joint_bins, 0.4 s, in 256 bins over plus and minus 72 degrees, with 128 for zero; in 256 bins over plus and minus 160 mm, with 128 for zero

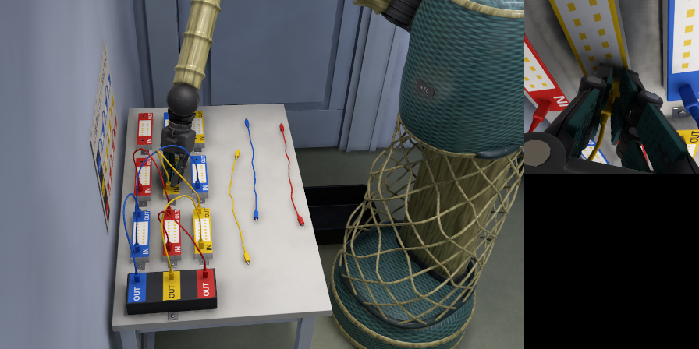R joints 118 42 29 99 -77 -29 14, 810 -312 49, 29 17 -94, -51 86 0, 11. Torso joints 714. Camera 1385 810 1219, -46 -58 -68, -81 59 4

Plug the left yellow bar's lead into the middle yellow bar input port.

128 128 128 128 128 128 128 59 128
